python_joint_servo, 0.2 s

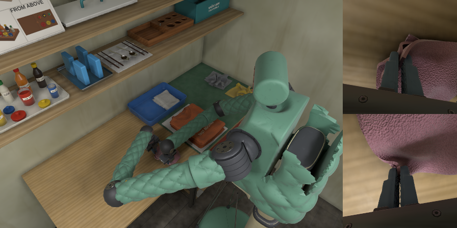R joints 43 16 -84 107 39 -103 90, 521 108 44, 8 -14 -99, -8 -99 14, 4. L joints 56 40 -87 103 70 -74 -119, 649 104 45, -13 -14 -98, -3 -99 14, 6. Torso joints 872. Base. Camera -99 831 1440, 45 -55 -71, -77 -64 0
right.servo_j([0.755, 0.287, -1.459, 1.870, 0.687, -1.791, 1.567])
right.gripper.move(0.004)
left.servo_j([0.975, 0.692, -1.511, 1.794, 1.218, -1.291, -2.081])
left.gripper.move(0.006)
torso.move(0.872)
base.move(0.000, 0.000, 0.000)

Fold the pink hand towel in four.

right.servo_j([0.765, 0.294, -1.440, 1.906, 0.717, -1.825, 1.562])
left.servo_j([0.994, 0.696, -1.499, 1.818, 1.225, -1.314, -2.057])
left.gripper.move(0.001)
